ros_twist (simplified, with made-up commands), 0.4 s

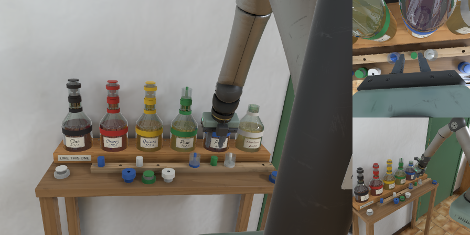R 559 19 844, 34 -1 -94, -3 -100 0, 34. Base. Camera -205 273 1228, 92 -14 -35, -13 -99 6

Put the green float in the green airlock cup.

twist: {linear: {x: -0.003, y: -0.015, z: -0.047}, angular: {x: 0.00, y: 0.00, z: 0.00}}
gripper: {position: 0.034}
cmd_vel: {linear: {x: 0.000, y: 0.000}, angular: {z: 0.000}}
